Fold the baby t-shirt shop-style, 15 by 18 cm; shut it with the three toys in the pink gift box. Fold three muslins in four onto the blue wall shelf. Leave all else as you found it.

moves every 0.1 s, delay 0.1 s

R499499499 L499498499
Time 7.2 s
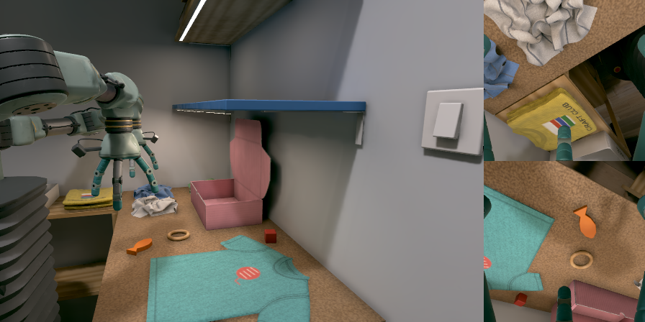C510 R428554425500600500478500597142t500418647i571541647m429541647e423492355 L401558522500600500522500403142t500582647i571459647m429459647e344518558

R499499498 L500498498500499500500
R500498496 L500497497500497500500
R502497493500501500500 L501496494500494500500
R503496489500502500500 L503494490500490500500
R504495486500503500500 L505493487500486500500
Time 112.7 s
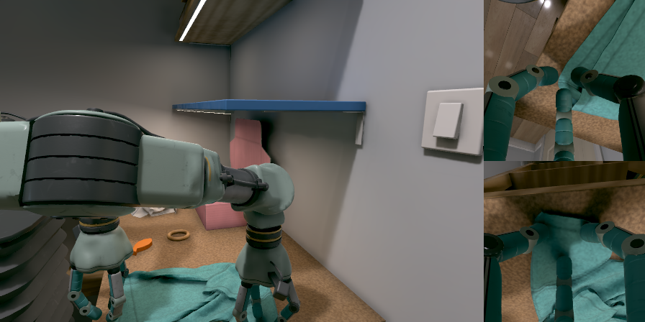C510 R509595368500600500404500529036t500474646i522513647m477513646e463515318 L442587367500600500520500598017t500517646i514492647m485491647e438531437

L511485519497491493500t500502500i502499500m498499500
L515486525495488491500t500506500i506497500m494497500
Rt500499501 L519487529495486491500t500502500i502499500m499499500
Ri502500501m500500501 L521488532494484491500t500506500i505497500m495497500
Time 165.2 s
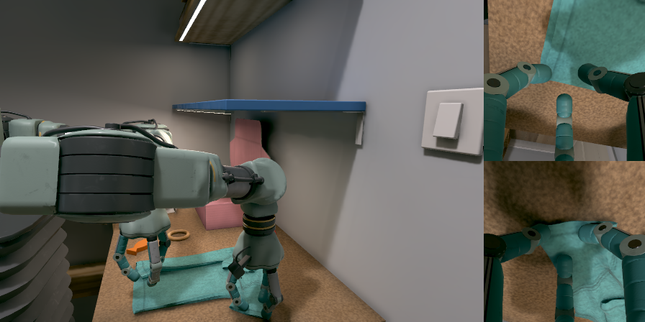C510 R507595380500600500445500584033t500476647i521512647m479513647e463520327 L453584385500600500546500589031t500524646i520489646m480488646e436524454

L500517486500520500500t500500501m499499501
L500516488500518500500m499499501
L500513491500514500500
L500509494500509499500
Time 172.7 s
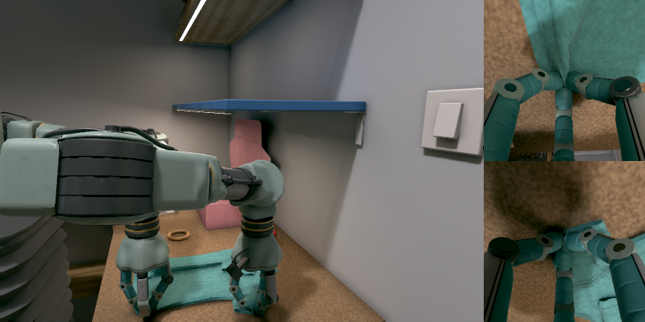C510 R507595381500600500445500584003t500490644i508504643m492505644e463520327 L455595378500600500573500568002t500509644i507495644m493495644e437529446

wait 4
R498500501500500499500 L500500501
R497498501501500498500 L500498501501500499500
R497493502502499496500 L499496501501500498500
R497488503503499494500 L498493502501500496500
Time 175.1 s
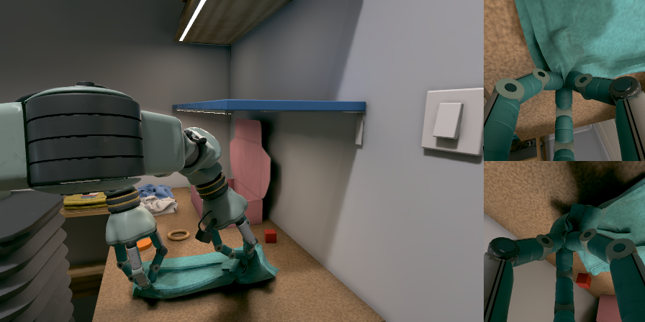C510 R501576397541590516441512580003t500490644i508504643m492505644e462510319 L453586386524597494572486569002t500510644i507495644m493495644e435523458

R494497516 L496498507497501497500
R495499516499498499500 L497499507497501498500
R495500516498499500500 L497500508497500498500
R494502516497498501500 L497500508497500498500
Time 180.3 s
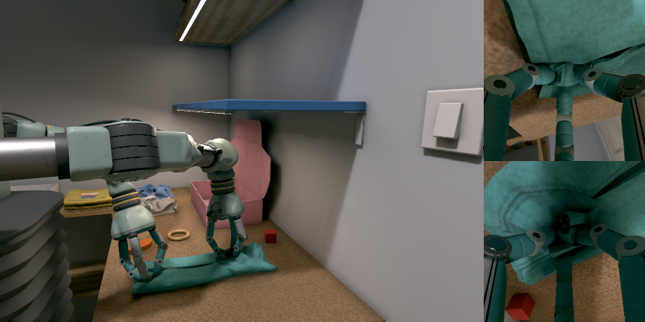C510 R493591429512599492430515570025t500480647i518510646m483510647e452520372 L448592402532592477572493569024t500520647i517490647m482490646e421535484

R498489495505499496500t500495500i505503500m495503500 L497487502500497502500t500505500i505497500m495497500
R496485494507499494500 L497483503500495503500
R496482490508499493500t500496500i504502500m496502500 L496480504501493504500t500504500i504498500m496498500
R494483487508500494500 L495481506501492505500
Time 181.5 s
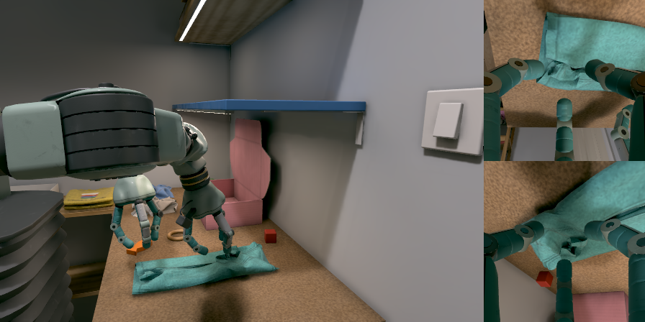C510 R485577407527595515433507574047t500468647i527516646m473516647e463509329 L442577414518597486548504588047t500532647i527484647m473484647e419524490

R478490477502503502500t500498500i502501500m498501500 L494490513501489506500t500502500i502499500m498499500e496490506
R477490480501503503500 L494490512501489506500
R474491482500504504500t500498500i502501500m498501500 L494491511502489506500t500502500i502499500m498499500
R473492483499505506500 L495491510502490505500
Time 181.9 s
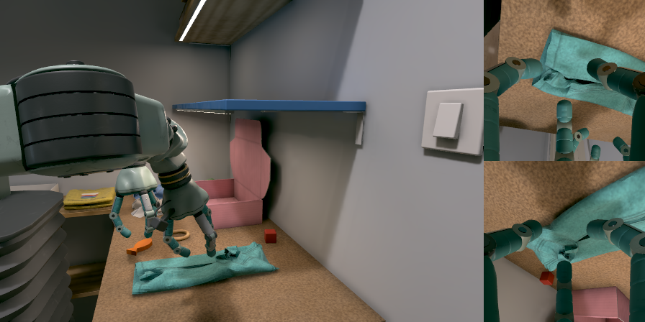C510 R476573397526595517437504577052t500466647i529517647m471517647e461505316 L440573420510599490531506595052t500534647i529483647m471483647e416519493

R471492484499505508500t500498500i502501500m498501500 L495491509501491504500t500502500i502499500m498499500
R469492484498506510500 L495492509501490504500
R467492485497506511500t500498500i502501500m498501500 L495493508501490504500t500502500i502499500m498499500
R466493486496507512500 L495494508501491504500
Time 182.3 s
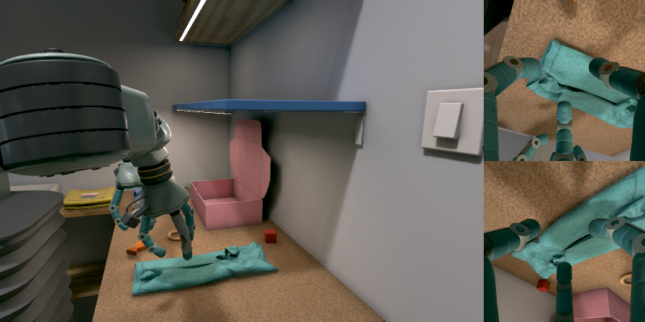C510 R465570390517598514443498582056t500464647i531518647m469518647e461503313 L438570424505600493518506598056t500536647i531482647m469482647e415518495

R466494487496507512500t500498500 L495494507501492503500
R468495489495506511500 L495495505501492503500
R474496492496505509500 L496496503501494502500
R481497495497503507500 L498497502501496502500
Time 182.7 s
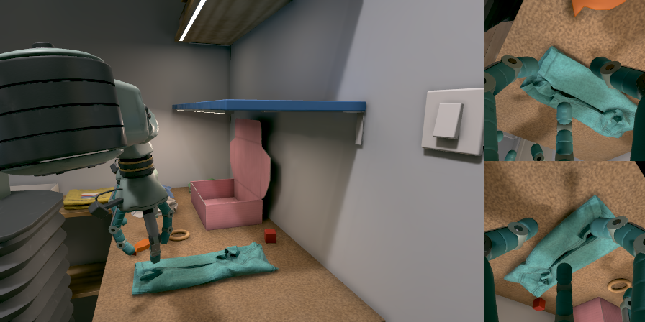C510 R453569386505600508450495586059t500462647i532519647m468519647e460503312 L437568426502600494508506600059t500537647i532482647m468482647e414517496

R488499497498502504500 L499498501
R494499499499501502500 L499499500500499500500
hold
hold
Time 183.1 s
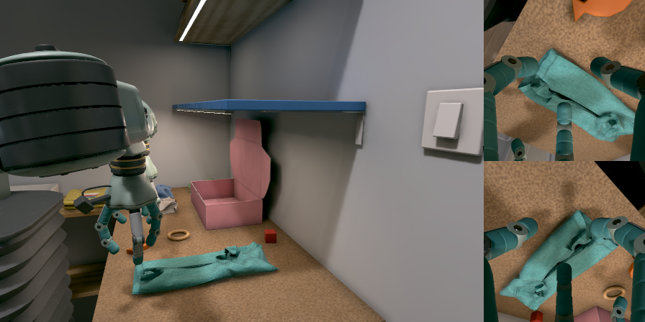C510 R448568385499600505453495588059t500462647i532519647m468519647e461504313 L436568427501600495504505600059t500537647i532482647m468481647e414517496

hold
hold
R500499500
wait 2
R499499500
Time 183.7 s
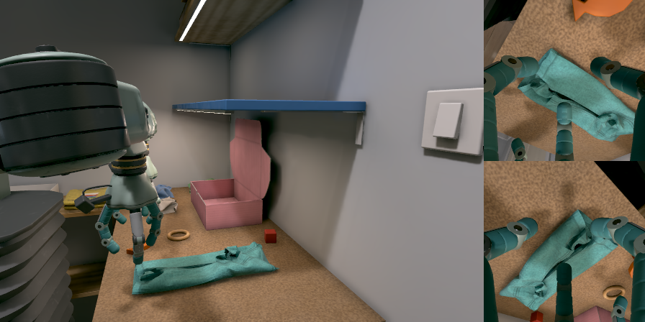C510 R448568385499600505453495588059t500462647i532519647m468519647e461504313 L436568427501600495504505600059t500537647i532482647m468481647e414517496

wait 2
R499500500t500501500 L500499499500499500500
R499501501501501500500m501500500 L501500498499499500500t500499500i499500500m501500500
R500504502503502501500t500505499i495497499m506497499 L503503497497498500500t500495499i495503499m505503499
R501505503505503502500t500504500i497498500m504498500 L504505496495497499500t500496500i497502500m503502500
R501508503506504502500t500505499i494497499m506496498 L505507495494495499500t500495499i494503499m506503499
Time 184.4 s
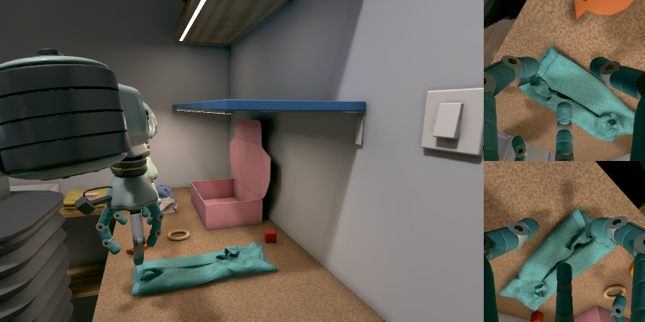C510 R448569386498600507454493589057t500464647i532518646m469518647e461505313 L437568426501600493503507600056t500536647i531482647m469482647e414518496

R501509504507505502500t500511497i486492496m514492495 L506508494493495499500t500489497i486508496m513508496
R501510505507505502500t500502500i499499500m501500500 L507509494493495499500t500499500i499501500m501501500
R502510506507505502500t500506499i493496498m507496498 L507510493493496499500t500493499i492505498m508504498
R502510506507505502500t500499502i501501502m498501503 L507511493493496499500t500501502i502499502m499499502
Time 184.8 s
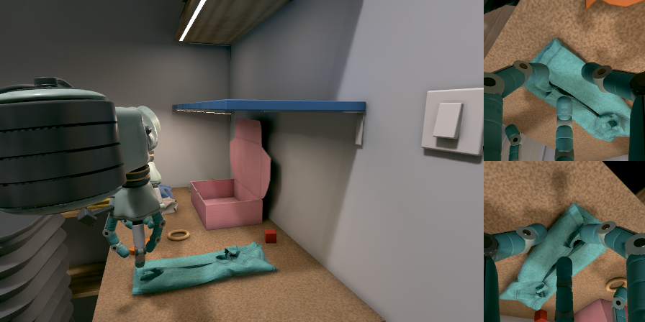C510 R449573388496599515460484590035t500473645i522512644m479512644e461511309 L440572424503599485497515599035t500527645i521488645m478488644e412524497

R502511506507505503500t500501500i498499500m501499500 L507511492493495499500t500498500i497502500m503502500
R502511506507504503500t500508497i489494496m510494496 L508511492493495499500t500491497i488507496m511507496
R502511506506504502500t500503501i498499501m502499501 L507511492493496499500t500496500i497501501m502501501
R502511506507504502500i500500502 L507512492493496499500i499500502m501500502
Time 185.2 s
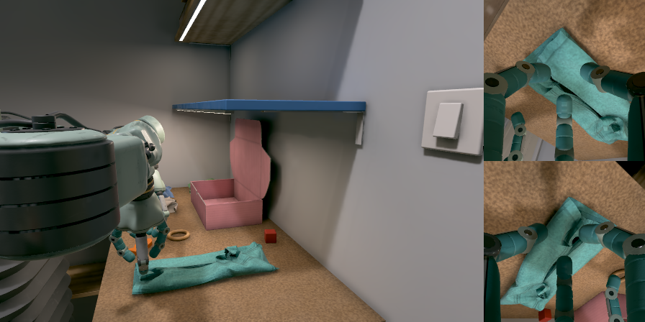C510 R450577390494597524466475591031t500474645i520511645m480511645e461518306 L443576421505597476491524597030t500525645i519489645m481489645e411531498

R502511507507504503500t500500502i501501503m499501503 L507512491493496499500t500500502i501499503m499499503
R503511507507504503500t500504500i498499501m502499501 L507513491493496499500t500498501i499501501m502501501
R503511507506504503500t500505500i496498500m504498500 L507513491493496500500t500496500i496503500m504502500
R503512508506504503500t500505500i496497500m504497500 L507514491493496500500t500496500m504503500
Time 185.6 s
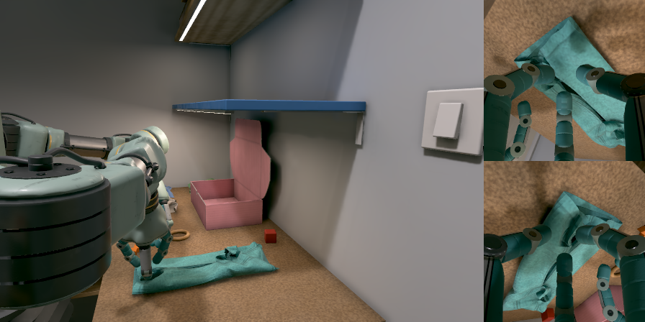C510 R451582393492594533472466590027t500478646i518511646m482511647e460526304 L446581418507594467486533593024t500521646i517490647m483490647e409538498

R503512508506504503500t500504500i496498500m504497500 L507515490493496500500t500496500i495503500m504503500
R502511507506503502500t500505500i496498500m504497500 L507514490494497499500t500496500m504502500
R502510506505503502500t500505500i496498500m504498500 L505513491494498499500t500496500m503502500
R501507505504502501500t500505500i497498500 L503509493t500496500
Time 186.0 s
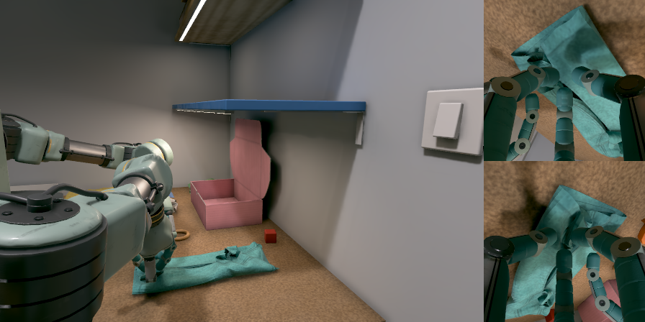C510 R453587397490591541478458588016t500483646i513508647m487508647e459533302 L449587414509591459482542589014t500517646i512493647m487493647e408546497

R501504504t500505497i493495496m508496496 L502506496497499500500t500496499i493504497m506504497
R499501502501500500500t500501500i499499500m501499500 Lt500492496i488507493m512507493
L499500499t500499500i498501499m502501499
Rt500500501i500500501m500500501 Li504497502m497497502
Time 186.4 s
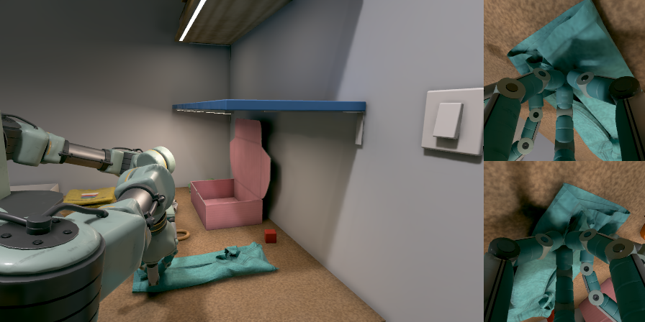C510 R453589398490589544480455587003t500489645i508504645m492505645e458536302 L451590412510589456481546587001t500511645i506497645m493497644e407550496

Rt500505498i494497497m506497497 Lt500502502
Rt500507497i492495495m508495495
Rt500504498i495497497m505497497
Rt500500501i499500500m501500500
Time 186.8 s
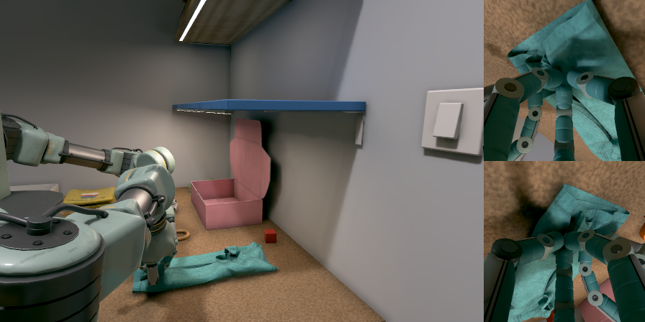C510 R453589398489589544480455587000t500491645i507503644m494503644e458536302 L451590412510589455481546587007t500512647i510494646m490494646e407550496

R500501499t500499501i500501501m500500501
R500502499i500501501m500501501
R499503500e500501500
R499503500e500501500
R499503500e500502501
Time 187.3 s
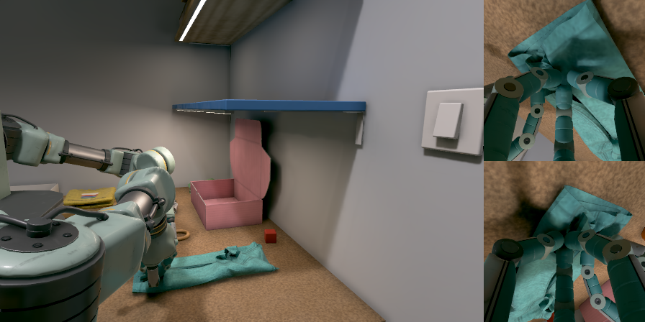C510 R453590398489589544480455587002t500490646i508504646m493504646e458536302 L451590412510589456481546587008t500512647i510494646m490494646e407550496

R499503500i500500501e500502501
R499503500t500499500m499500500
R499503500
R499503499
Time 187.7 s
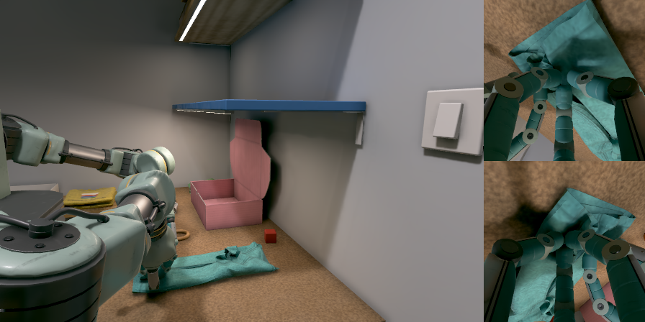C510 R453592398490589544480455587003t500490646i508505647m492504646e458537302 L451590412510589456481546587008t500512647i510494646m490494646e407550496

R499503499
R499503499
R499503500
R499503500
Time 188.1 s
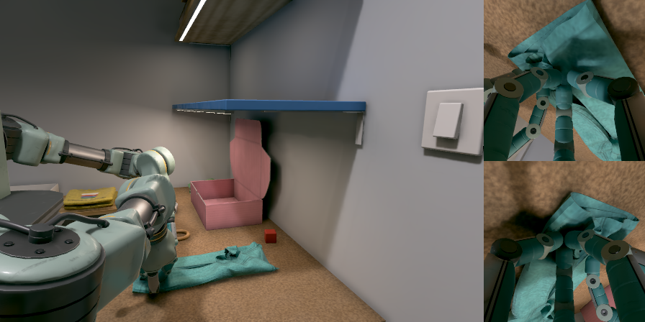C510 R454594398490589544480455587003t500490646i508505647m492504646e458538302 L451590412510589456481546587008t500512647i510494646m490494646e407550496

R499503500
R499503500
R499499500t500499501
hold
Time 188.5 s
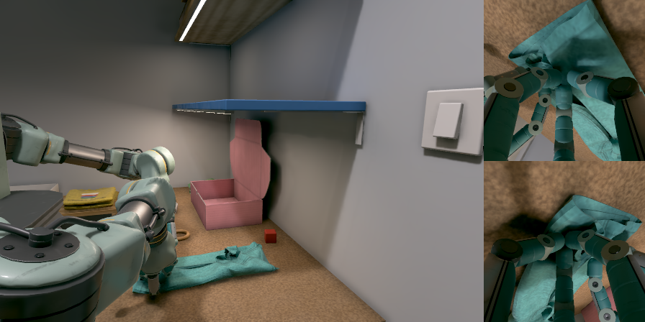C510 R454594398490589544480455587002t500492645i508505647m492505646e458538302 L450590412510589456481546587008t500512647i510494646m490494646e407550496

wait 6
R499500500
hold
hold
R499501500
hold
hold
hold
hold
hold
L499500500
L499502500
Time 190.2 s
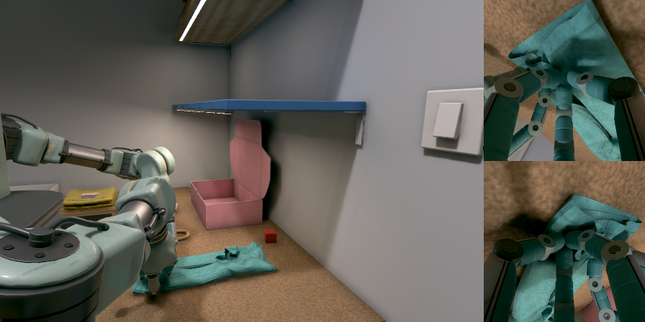C510 R454594398490589544480455587002t500492645i508505647m492505646e458538302 L450590412510589456481546587008t500512647i510494646m490494646e407550496

L499503500
L499503500
L499503500
L499503500
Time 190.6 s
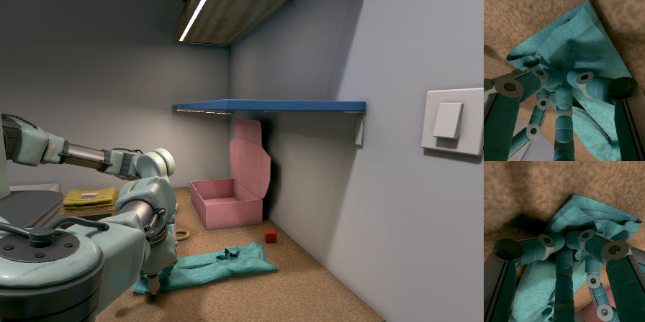C510 R454594398490589544480455587002t500492645i508505647m492505646e458538302 L450592412510589456481546587008t500512647i510494646m490494646e406550496

L499503500
L499503500
L499503500
L499503500
